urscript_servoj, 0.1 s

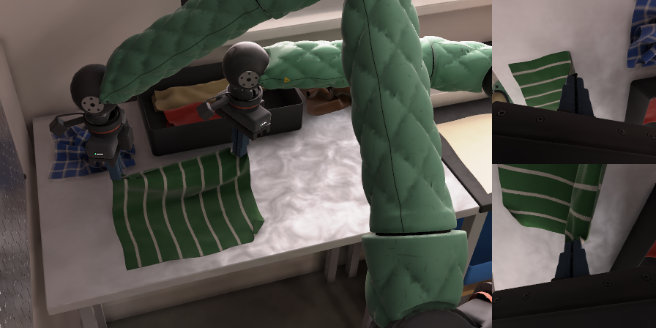R joints 99 -14 -87 77 -86 89 -38, 631 444 120, 7 6 -100, 78 62 9, 2. L joints 136 0 120 109 53 56 -6, 580 692 121, 8 -2 -100, 98 -19 8, 2. Torso joints 550. Camera -356 519 943, 75 -7 -66, -9 -100 0
servoj([1.7336, -0.2490, -1.5162, 1.3353, -1.5038, 1.5578, -0.6586]) # right
rq_move(251) # right
servoj([2.3687, -0.0068, 2.0980, 1.8951, 0.9265, 0.9856, -0.0998]) # left
rq_move(251) # left
set_torso([0.550])

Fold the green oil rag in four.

servoj([1.7339, -0.2526, -1.5167, 1.3206, -1.5037, 1.5589, -0.6694]) # right
rq_move(250) # right
servoj([2.3632, -0.0058, 2.0995, 1.8819, 0.9176, 0.9894, -0.0768]) # left
